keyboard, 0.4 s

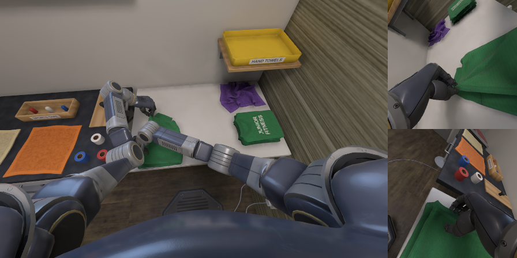R -272 697 254, 8 100 -1, -99 8 7, 36, tips 15 21 124, 21 72 125, 4 72 125, -13 72 122, -27 74 109. L -243 639 461, -6 100 4, -93 -4 -36, 0, tips 15 -38 125, 22 -52 126, 4 -49 126, -12 -47 121, -27 -49 109. Base. Head -6 60. Camera 1536, 0 87 50, 100 0 0

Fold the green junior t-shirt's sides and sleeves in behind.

R> d2 f12 w3 x1
